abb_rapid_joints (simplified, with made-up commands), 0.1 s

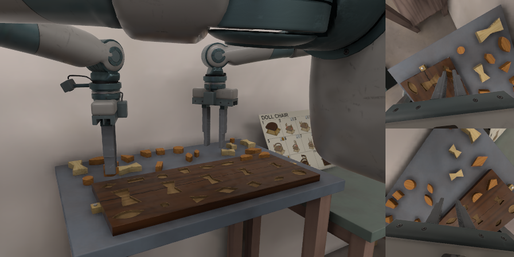R joints 90 18 -99 92 90 -81 -51, 612 -30 64, -2 0 -100, -82 -57 2, 38. L joints 96 53 -109 114 88 -75 -48, 545 296 61, 0 0 -100, 95 -31 0, 17. Torso joints 638. Base. Camera -144 419 318, 87 -43 -23, -44 -90 0
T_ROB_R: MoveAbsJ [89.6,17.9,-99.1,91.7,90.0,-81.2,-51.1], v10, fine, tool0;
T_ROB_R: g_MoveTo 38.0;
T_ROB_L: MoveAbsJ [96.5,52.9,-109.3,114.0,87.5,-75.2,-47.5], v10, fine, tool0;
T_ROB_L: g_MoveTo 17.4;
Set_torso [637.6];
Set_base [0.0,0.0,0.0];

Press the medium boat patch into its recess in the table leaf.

T_ROB_R: MoveAbsJ [88.4,10.7,-98.2,79.5,90.2,-81.4,-75.6], v500, fine, tool0;
T_ROB_L: MoveAbsJ [96.6,53.1,-109.5,114.2,87.6,-75.3,-47.5], v20, fine, tool0;
T_ROB_L: g_MoveTo 8.4;
